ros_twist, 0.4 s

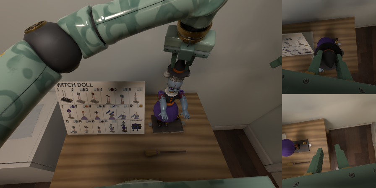R 423 -475 423, 33 3 -94, 8 -100 0, 29. L 434 -147 422, 25 -9 -96, -35 -94 0, 32. Base. Head -3 52. Camera 123 -4 679, 61 -4 -79, -6 -100 0

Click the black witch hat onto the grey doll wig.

right_twist: {linear: {x: 0.000, y: 0.000, z: 0.000}, angular: {x: 0.00, y: 0.00, z: 0.00}}
right_gripper: {position: 0.029}
left_twist: {linear: {x: -0.001, y: 0.003, z: -0.007}, angular: {x: 0.00, y: 0.00, z: 0.00}}
left_gripper: {position: 0.000}
cmd_vel: {linear: {x: 0.000, y: 0.000}, angular: {z: 0.000}}
head: {pan: 0.00, tilt: 0.00}
